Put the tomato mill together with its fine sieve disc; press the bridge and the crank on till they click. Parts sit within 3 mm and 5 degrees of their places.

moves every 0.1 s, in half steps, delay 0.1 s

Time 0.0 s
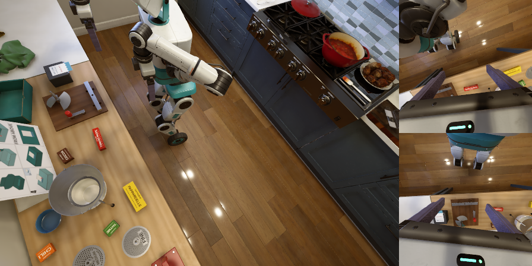C564 R405672441500600500536500407128e407618515 L471679385500600500537500407128e540631362

hold
B500500502
B500500506
B500500512
B500500519
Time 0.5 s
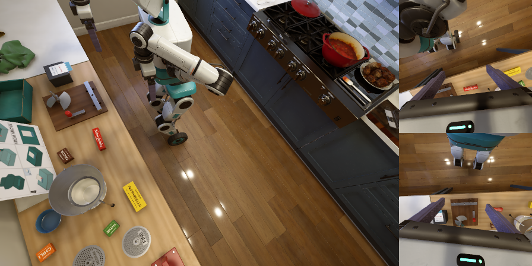C564 R406672440500600500538500407128e407618514 L472679384500600500538500407128e541631363

B500500525
B500500531
L502500499 B500500536
B500500542
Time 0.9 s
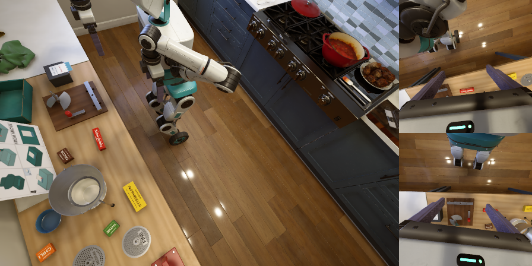C564 R409672433500600500545500411128e404618508 L480679383500600500545500411128e549631367

R501500497 B500500548
B500500553
B500500557
B500500561
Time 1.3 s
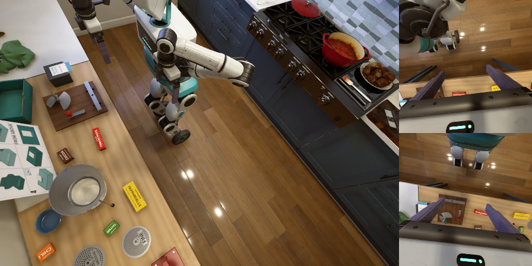C564 R417672421500600500558500419128e401618495 L494679382500600500558500419128e564632376

B500500566
B500500570
B500500573
B500500575
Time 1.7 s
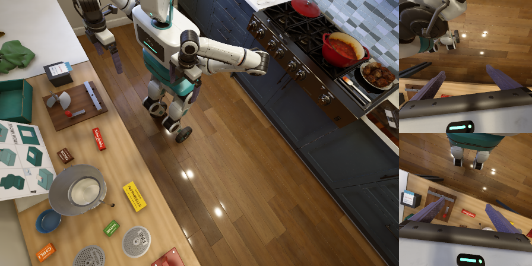C564 R429672406500600500574500432128e399618476 L513679384500600500574500432128e583632392

B500500578
B500500580
L503500501 B500500582
B500500583
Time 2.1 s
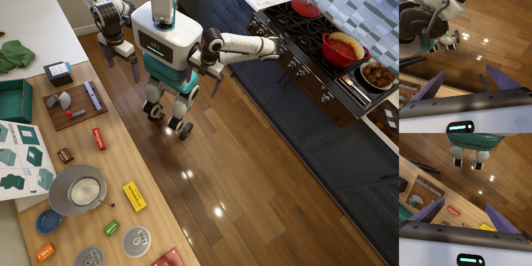C564 R448672393500600500588500452128e401618454 L534679392500600500588500452128e600632416

B500500584
B500500585
B500500584
B500500583
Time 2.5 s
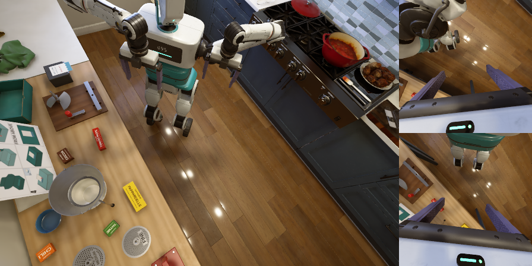C564 R470672385500600500597500476128e410618431 L555679406500600500597500476128e612632445

B500500582
B500500581
B500500579
B500500576
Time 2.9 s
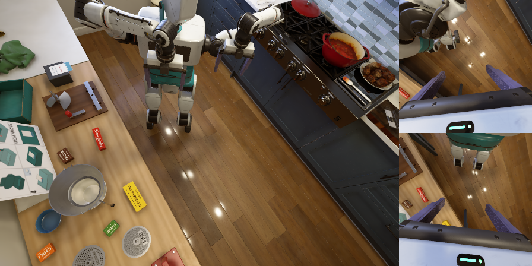C564 R494672382500600500600500501128e423618412 L570679424500600500600500501128e615632476

B500500573
B500500569
L499500498 B500500566
B500500562
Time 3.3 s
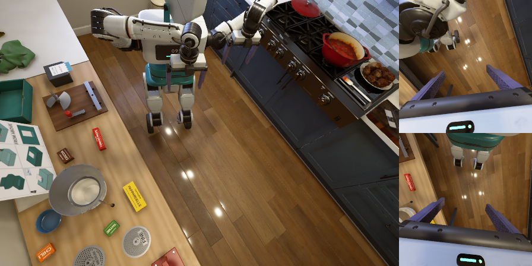C564 R514672385500600500597500523128e439618398 L579679442500600500597500523128e612632504

B500500558
B500500553
B500500548
B500500542
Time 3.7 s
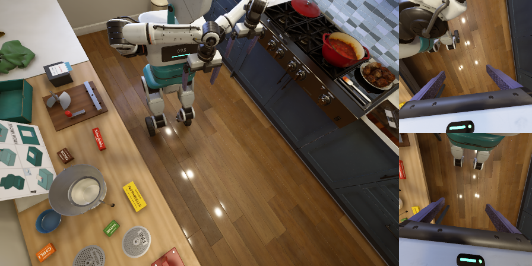C564 R529672390500600500592500539128e454618390 L584679457500600500592500539128e605632525

B500500537
B500500531
B500500525
L499500498 B500500519
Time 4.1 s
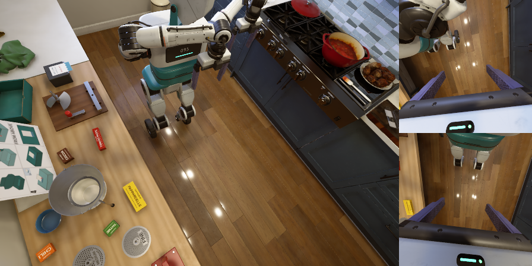C564 R538672394500600500587500549128e464618386 L585679467500600500587500549128e598632537

R497500499 B500500513
B500500507
B502500501
B508500495
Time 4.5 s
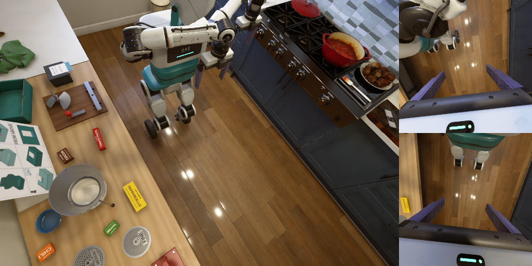C564 R541672396500600500586500552128e467618385 L585679470500600500585500552128e595632542

B518500488
B527500482
B536499477
B544499472
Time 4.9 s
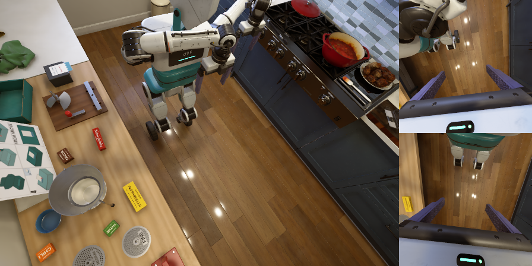C564 R542672386500600500588500548128e468618380 L589679459500600500588500548128e601632532

B550498467
L500500496 B556498463
B561498460
B565498457
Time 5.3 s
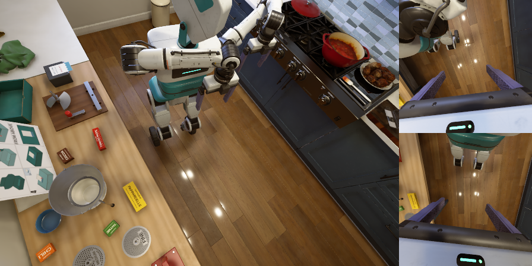C564 R543672361500600500592500539128e469618364 L598679428500600500592500539128e616631502

R499500498 B567497455
B568497455
B568497455
B566497456
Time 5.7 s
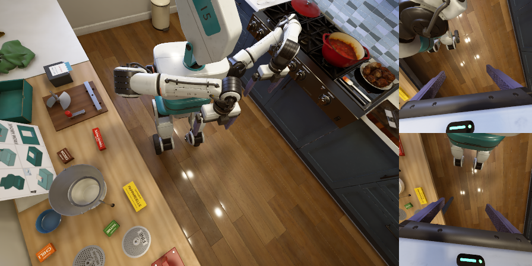C564 R541672329500600500597500526128e468618342 L604679387500600500597500526128e632631459

B564497458
B560498460
B555498463
B549498468
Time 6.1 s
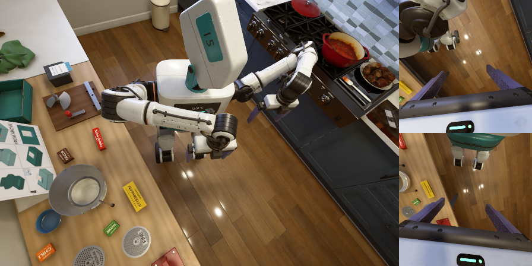C564 R534672299500600500599500513128e463618321 L605679349500600501599500513128e642631416

B542499473
B534500477
B525500483
R501500504 L501500504 B516500489
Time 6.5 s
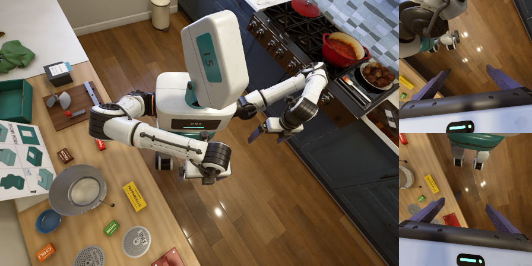C564 R528672281500600500600500505128e459618307 L603679325500600501600500506128e645631386

B507500495
hold
hold
R487516490500500500460
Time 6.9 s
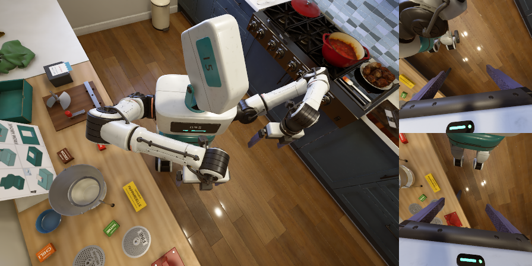C564 R527672279500600500600500504128e458618304 L602679322500600500600500504128e646631380

R475534475500500500460
R460552464500500500460
R452564459
R448570454500498500460e457532482
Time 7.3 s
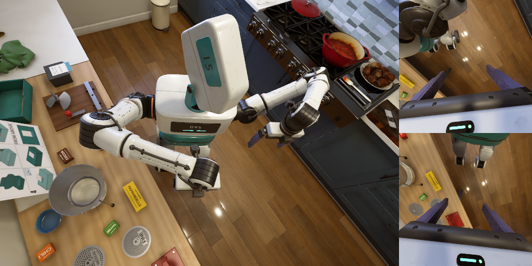C564 R521681273500600500600500504096e453621302 L602679322500600500600500504128e646632380

R447572452500498500468e459532484
R447574452e461534483
R447574452
R446572450
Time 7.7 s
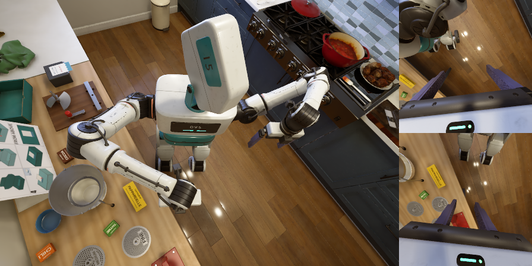C564 R510697262500600500600500505056e444629297 L602679322500600500600500504128e646631380

R444572451498498501500
R447574452
R447574452e477536490
R447572452500500500500e479536491
